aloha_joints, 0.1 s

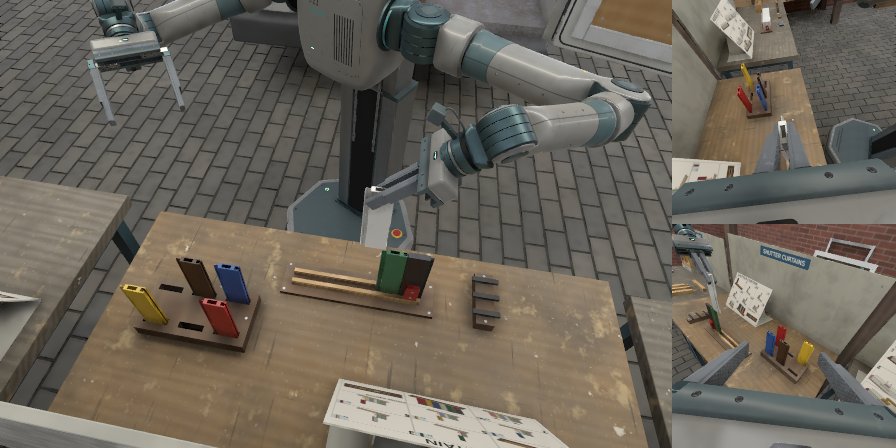R joints 62 40 -37 116 -97 66 -3, 637 -75 394, 40 79 -46, 90 -43 4, 128. L joints 88 92 -72 114 124 -69 141, 493 413 356, 34 -61 -71, -87 -49 1, 12. Torso joints 730. Base. Camera 947 687 955, -48 -38 -79, -64 77 1
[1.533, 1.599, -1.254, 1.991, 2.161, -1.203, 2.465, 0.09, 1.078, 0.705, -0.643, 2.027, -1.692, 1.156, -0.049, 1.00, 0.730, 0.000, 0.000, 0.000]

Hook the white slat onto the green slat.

[1.519, 1.605, -1.265, 1.993, 2.159, -1.185, 2.448, 0.00, 1.078, 0.705, -0.643, 2.027, -1.692, 1.156, -0.049, 1.00, 0.730, 0.000, 0.000, 0.000]
